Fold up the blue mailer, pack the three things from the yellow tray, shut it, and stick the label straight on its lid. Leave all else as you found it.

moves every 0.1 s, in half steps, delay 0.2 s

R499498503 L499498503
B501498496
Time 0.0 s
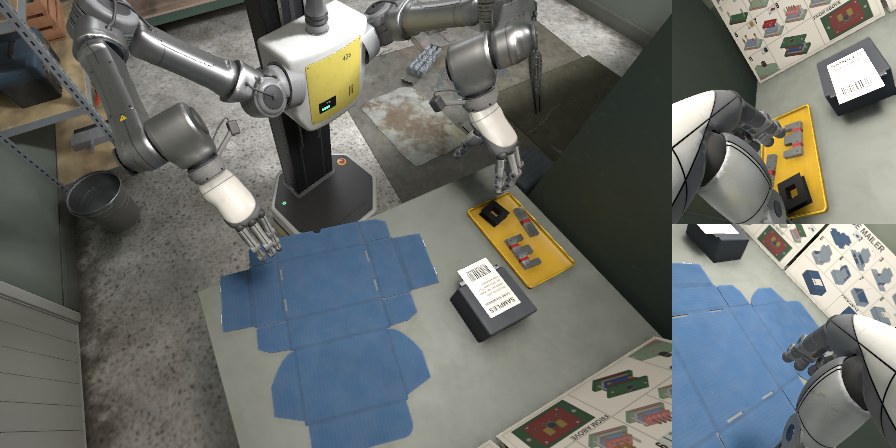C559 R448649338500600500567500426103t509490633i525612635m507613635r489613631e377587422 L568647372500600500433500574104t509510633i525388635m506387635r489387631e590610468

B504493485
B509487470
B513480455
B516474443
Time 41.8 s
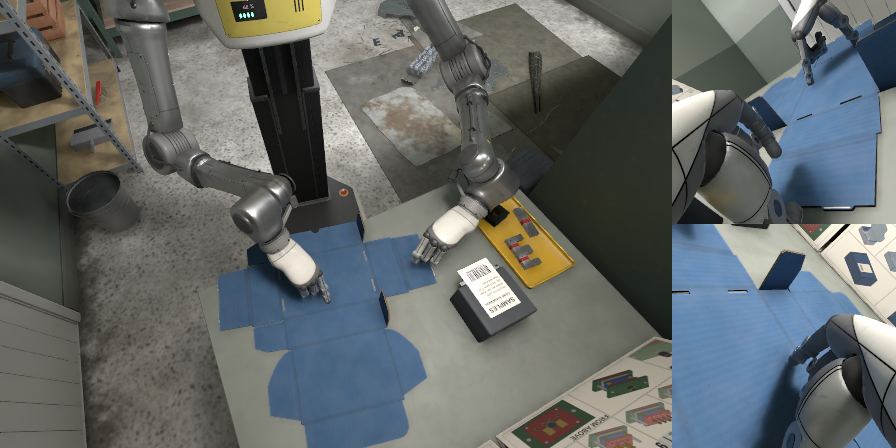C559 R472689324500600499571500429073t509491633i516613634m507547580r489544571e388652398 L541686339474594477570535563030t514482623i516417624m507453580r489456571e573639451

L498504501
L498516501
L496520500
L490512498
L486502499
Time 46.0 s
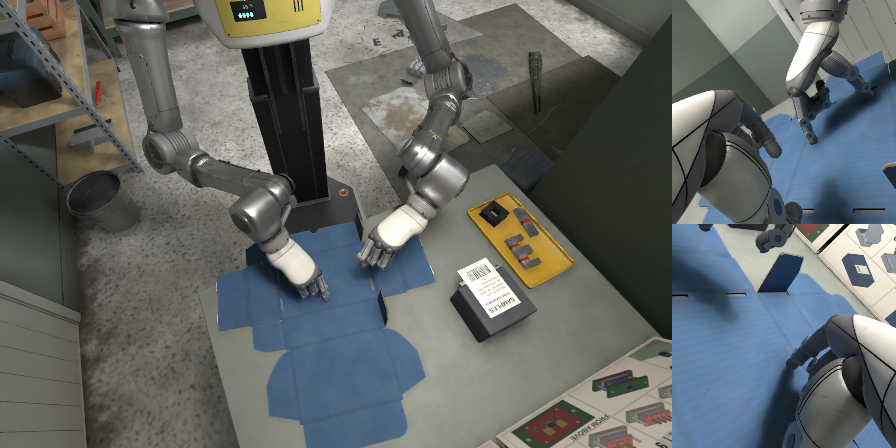C559 R472689324501600498571498429071t509489632i517606636m507547580r489544571e387652398 L516672333475594477570535563030t514481623i516417624m507453580r489456571e567641444

Ri501491502 L589500523
Ri501492502 L577506520
L560510515
L540510511
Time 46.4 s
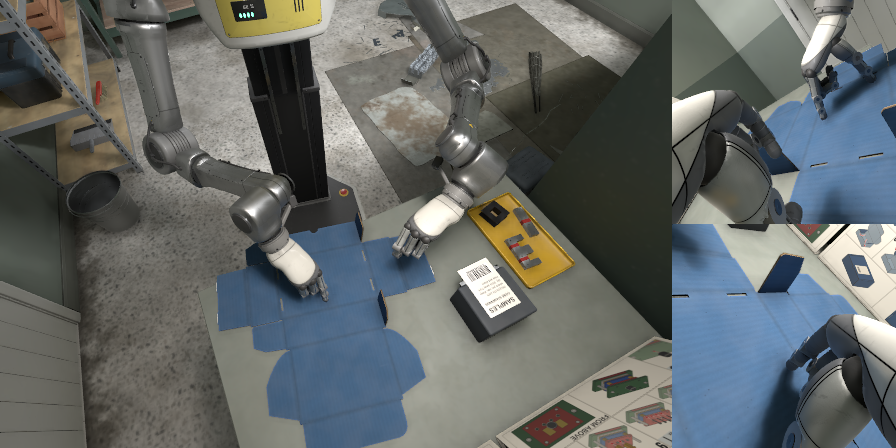C559 R472689324501600498571498429071t509490632i516606636m507547580r489544571e387652398 L533671337474594477569535563030t514481623i516417624m507453580r489456571e575636450

Ri501493501 L524506507
Ri501494501 L511502503
hold
Ri501494501 L498500501
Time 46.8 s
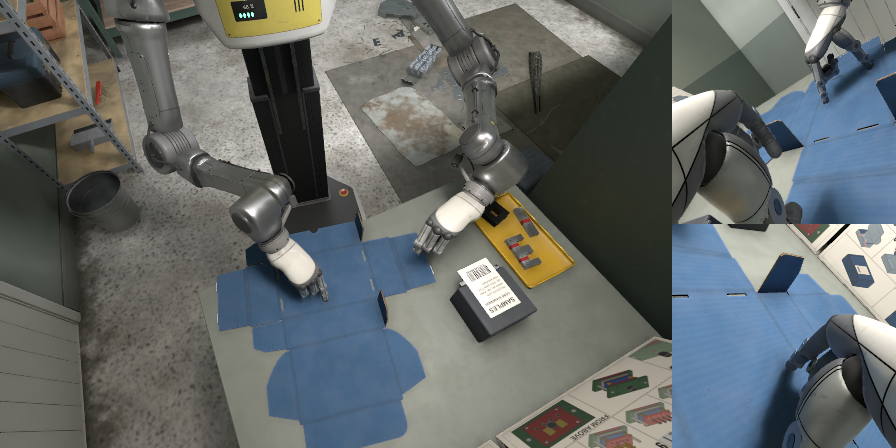C559 R472689324501600498571498429071t509489632i516606636m507547580r489544571e387652398 L541674339474594477569535563030t514481623i516417624m507453580r489456571e578634452

hold
hold
L496516500
L496536500
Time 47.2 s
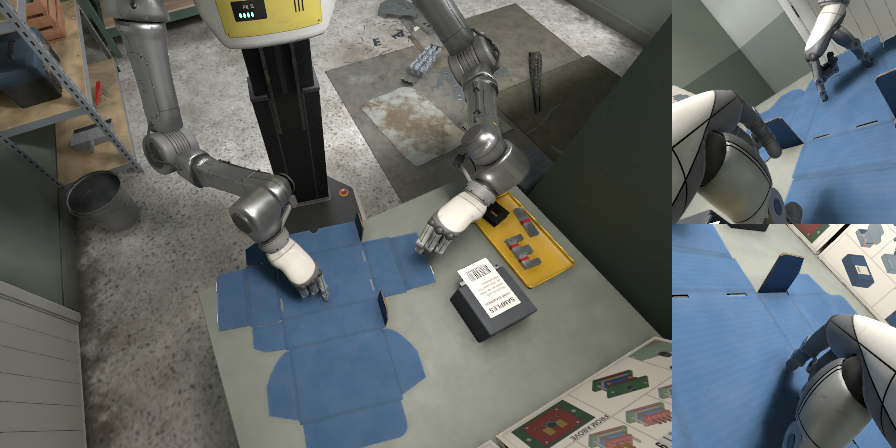C559 R472689324501600498571498429071t509490632i517606636m507547580r489544571e387652398 L541674339474594477570535563030t514481623i516417624m507453580r489456571e578634452

Ri501493502 L496548500
Ri501492502 L496546500
L496546502
L496544500
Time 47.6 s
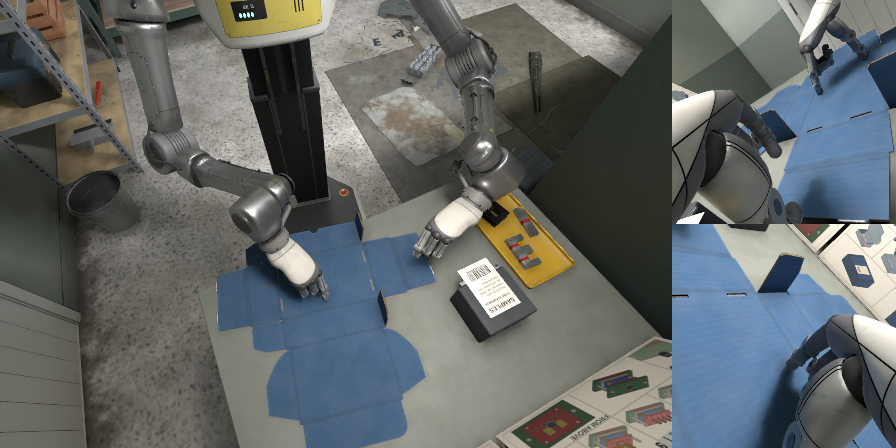C559 R472689324501600498571498429071t509490632i517606636m507547580r489544571e387652398 L541681339474594477570535563030t514481623i516417624m507453580r489456571e575637451

L491528500
L486508499
L483498498
Ri501493501 L482494496
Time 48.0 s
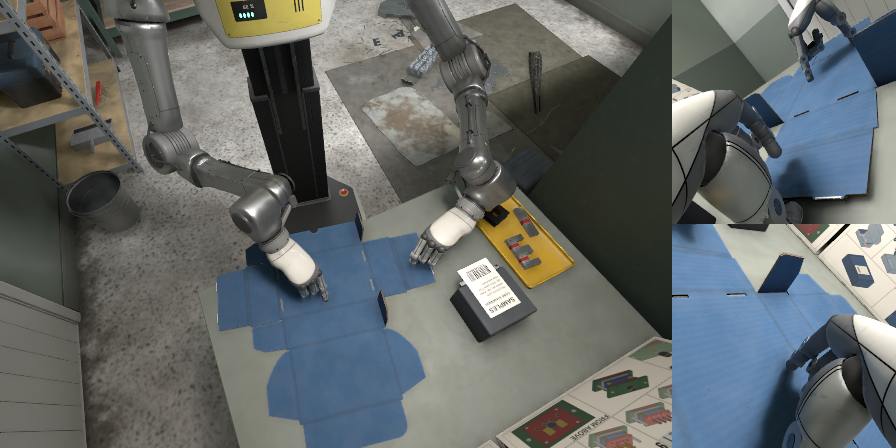C559 R472689324501600498571498429070t509490632i517606636m507547580r489544571e387652398 L539689339474594477570535563030t514481623i516417624m507453580r489456571e572639451

L485486497
L486474499
L484462500t501496500
L480456497
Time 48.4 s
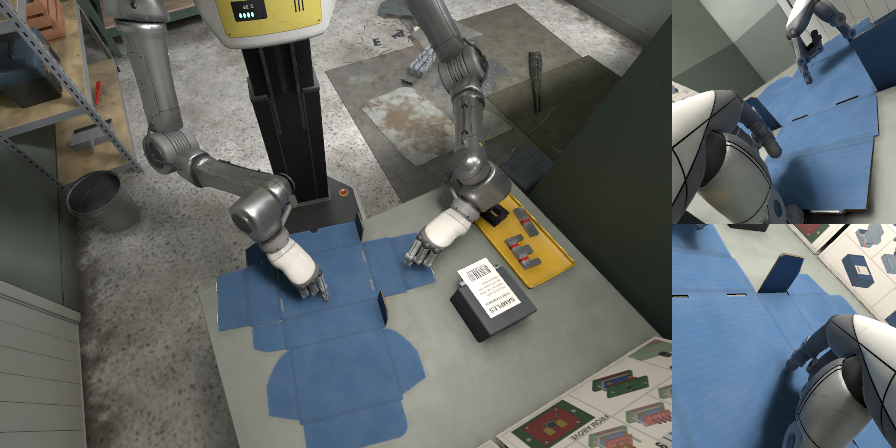C559 R472689324501600498571498429070t509489632i516606636m507547580r489544571e387652398 L537687338474594477570534563034t514485623i516417624m507453580r489456571e572639450

L473450496t501495499
Ri501492502 L466448495t501494499
L458446493t501493499
L450446491
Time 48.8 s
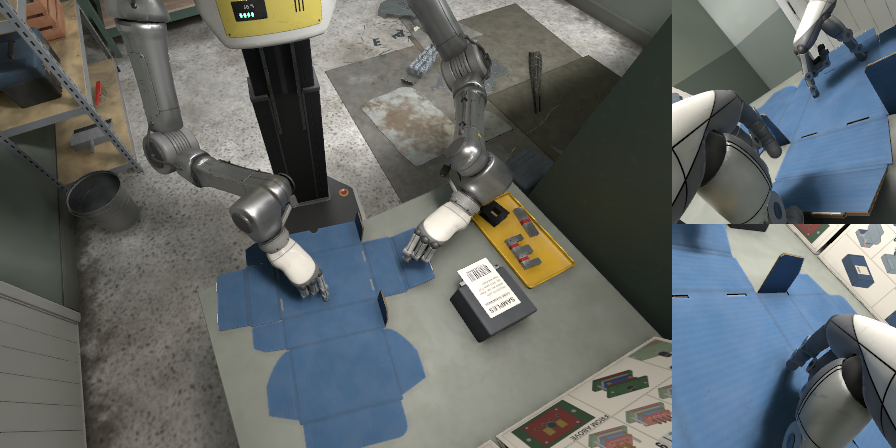C559 R472689324501600498571498429070t509490632i516606636m507547580r489544571e387652398 L533677338475594477570534563033t514484622i516417624m507453580r489456571e574638450

L442450490t501494500
L437456488
Ri501493501 L430466487
L426478485
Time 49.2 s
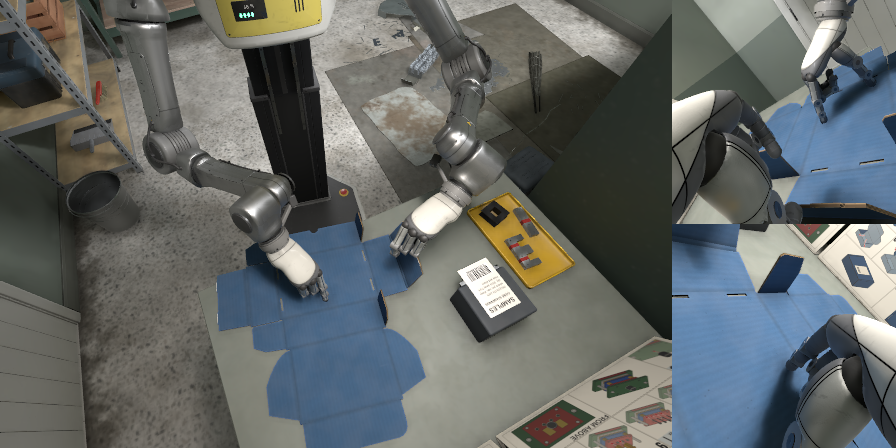C559 R472689324501600498571498429070t509490632i516605636m507547580r489544571e387652398 L524668336475594477570534563029t515481622i516417624m507453580r489456571e572638446

L424492484e454524468
L424506484
L427518487t500499500
Ri501492502 L437530488
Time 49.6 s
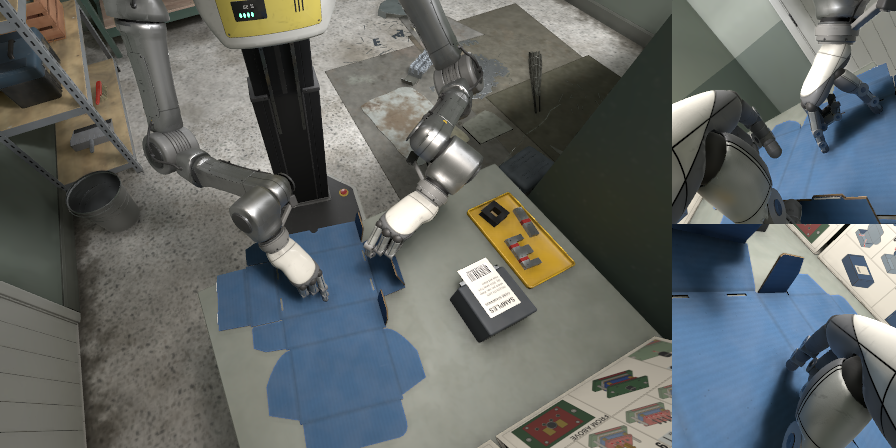C559 R472689324501600498571498429070t509490632i516606636m507547580r489544571e387652398 L510664333474594477570534563028t515479622i516417624m507453580r489456571e564642440

L466546495t500500501
L496558502t500501501
L518562504
L526560502t500502500
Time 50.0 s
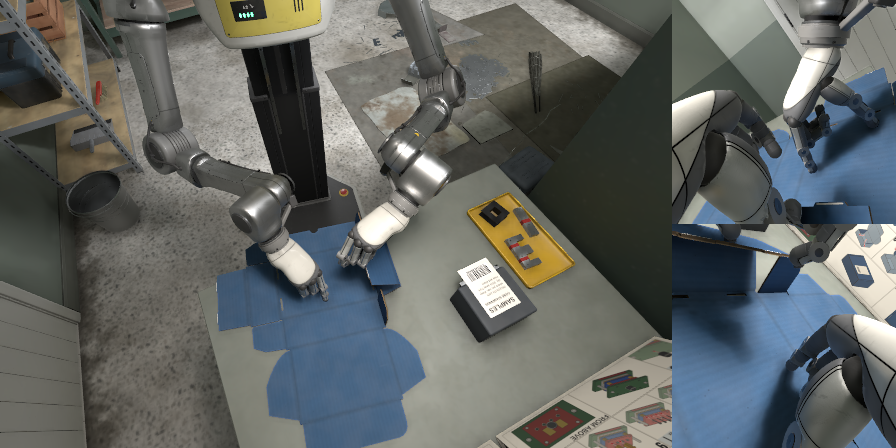C559 R472689324501600498571498429070t509490632i517605636m507547580r489544571e387652398 L500674331474594477570534563028t515479623i516417624m507453580r489456571e558646439

Ri501493501 L524554503
L520546503t500503500
L511526503
hold
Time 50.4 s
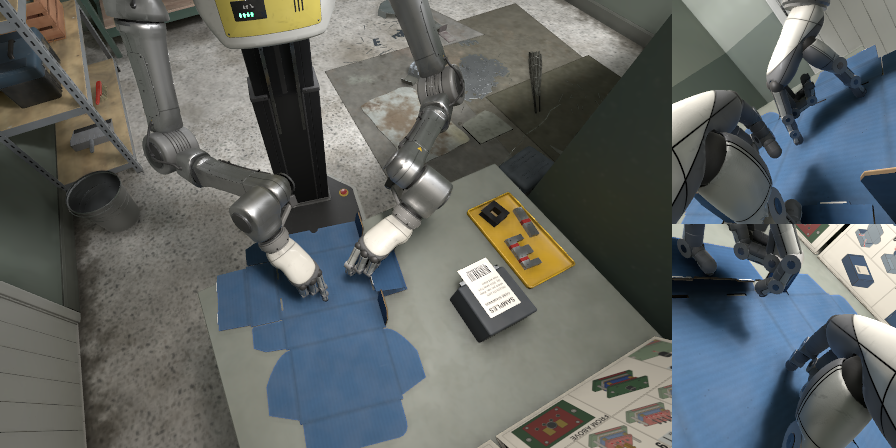C559 R472689324501600498571498429070t509490632i517605636m507547580r489544571e387652398 L505685331474594477570535563028t515480622i516417624m507453580r489456571e558646441

L501500502t499503500
hold
Lt499504501
Lt499504501
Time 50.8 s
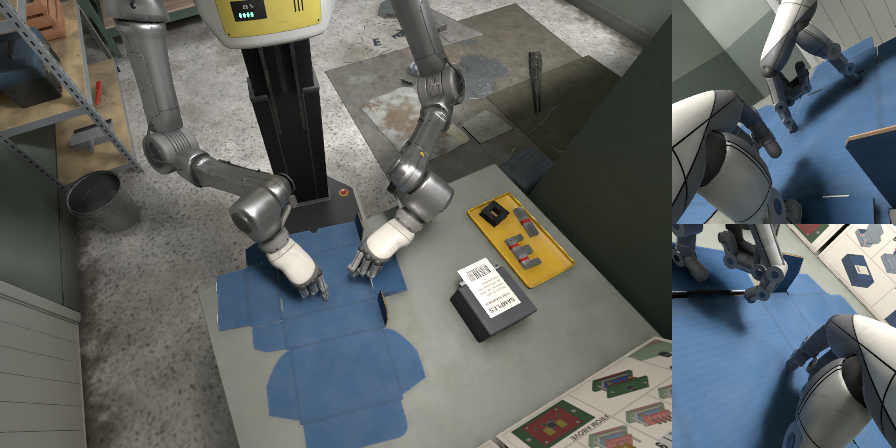C559 R472689324501600498571498429070t509490632i517605636m507547580r489544571e387652398 L505686331474594477570534563029t515480622i516417624m507453580r489456571e558646441

hold
hold
hold
Lt499504500
